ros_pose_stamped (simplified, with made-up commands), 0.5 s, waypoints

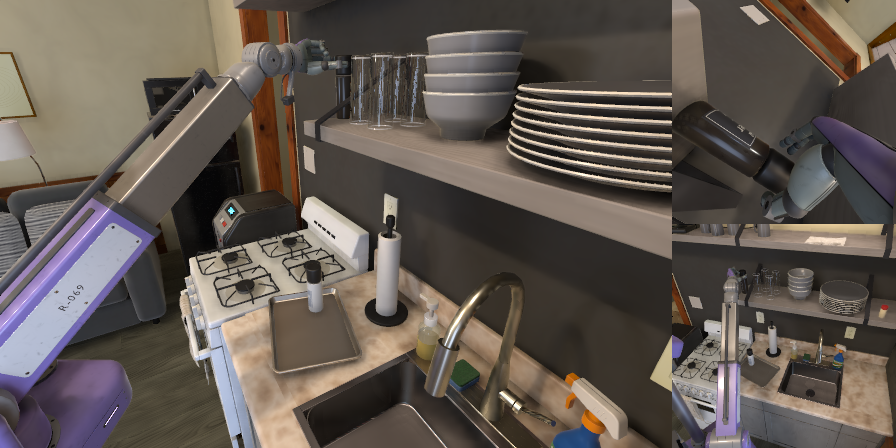R 607 639 706, 97 25 0, -25 96 7, 64, tips 15 9 122, 24 88 123, 6 86 123, -9 31 78, -18 32 70. Camera 620 -316 689, -3 91 -42, 100 2 -2
pose: {position: {x: 0.6069, y: 0.6391, z: 0.7057}, orientation: {x: -0.067, y: 0.705, z: 0.114, w: 0.697}}
gripper: {position: 0.0636}
thumb: {thumb_x: 0.0150, thumb_y: 0.0085, thumb_z: 0.1222}
index: {index_x: 0.0240, index_y: 0.0880, index_z: 0.1230}
middle: {middle_x: 0.0059, middle_y: 0.0864, middle_z: 0.1231}
ring: {ring_x: -0.0090, ring_y: 0.0310, ring_z: 0.0784}
little: {little_x: -0.0184, little_y: 0.0319, little_z: 0.0703}

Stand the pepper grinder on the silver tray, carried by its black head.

pose: {position: {x: 0.6168, y: 0.6417, z: 0.7044}, orientation: {x: -0.067, y: 0.704, z: 0.114, w: 0.697}}
gripper: {position: 0.0518}
thumb: {thumb_x: 0.0150, thumb_y: 0.0134, thumb_z: 0.1222}
index: {index_x: 0.0239, index_y: 0.0804, index_z: 0.1232}
middle: {middle_x: 0.0059, middle_y: 0.0793, middle_z: 0.1231}
ring: {ring_x: -0.0087, ring_y: 0.0307, ring_z: 0.0772}
little: {little_x: -0.0179, little_y: 0.0323, little_z: 0.0704}
